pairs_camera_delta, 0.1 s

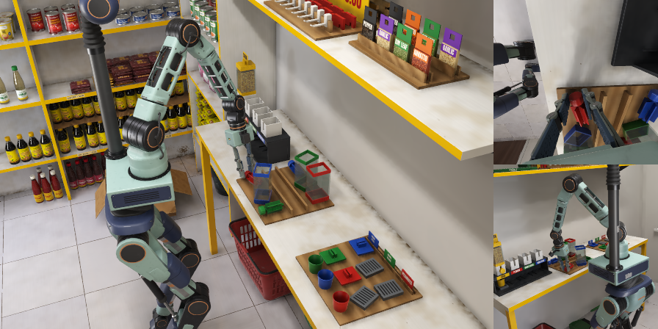R -1 25 2091, 17 92 36, 82 -34 47, 30. Base. Camera 1226, -3 -83 -56

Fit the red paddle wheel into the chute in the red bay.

position x=+0 y=-5 z=-3 grip=-8
